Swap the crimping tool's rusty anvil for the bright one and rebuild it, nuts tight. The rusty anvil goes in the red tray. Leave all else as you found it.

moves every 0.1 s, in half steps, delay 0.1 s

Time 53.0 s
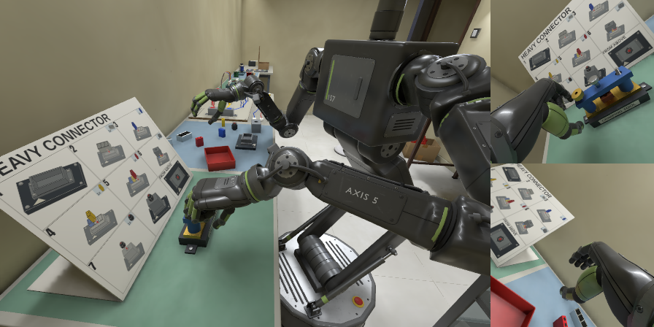C531 R464566444443581487427442463051t515514624i521580626m504580625r488581622l473583610e552592496 L482583334466594504594534492028t515483624i514423626m506456575r490460566l479461559e586548289

L513498555i501500500
L480498555
L462498526
L456500495i500499500
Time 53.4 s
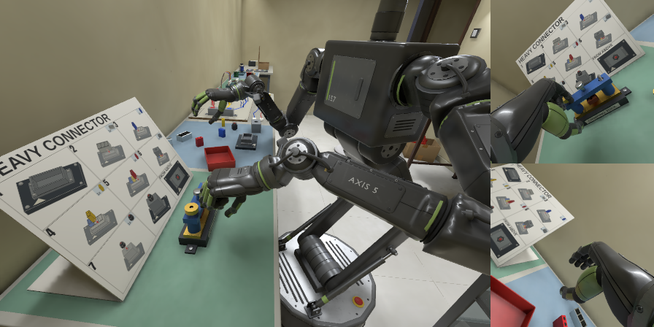C531 R465566444443581487427442463051t515514624i521580626m504580625r488581622l473583610e552592496 L486583343466594504594535493027t515483624i515425626m506456574r490460566l479461559e583551290

L466500476
L480498465
L496498456
L511498455i498502499
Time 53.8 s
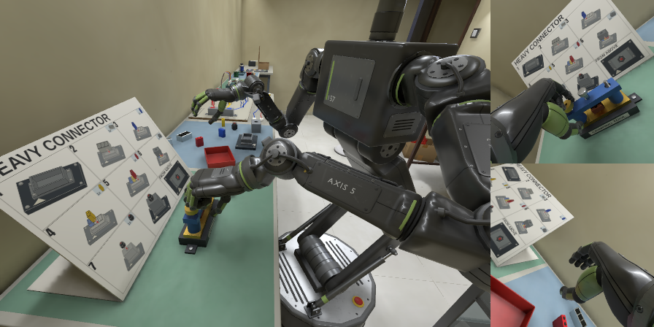C531 R464566445443581487427442463051t515514624i521580626m504580625r488581622l473583610e552592496 L478583341466594504594534491029t515483624i517421626m506456575r490460566l479461559e579551292

L529498461i498506499
L540496477i499509499
L552496510i500508499
L545496539i500502500
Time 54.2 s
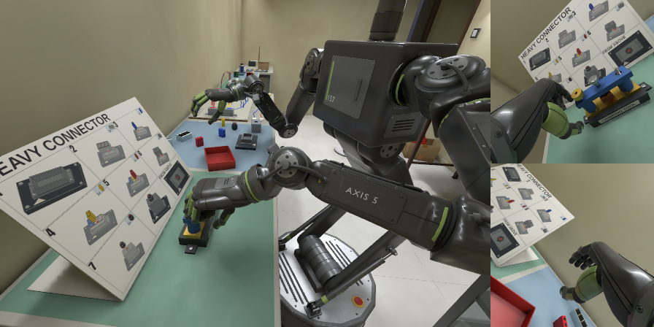C531 R464566444443581487427442463051t515514624i521580626m504580625r488581622l473583610e552592496 L482583334466594504594534493028t515483624i514423625m506456575r490460566l479461559e586548289

L514498557i501499500e481514511
L480498555i501499501
L461498524
L458500494
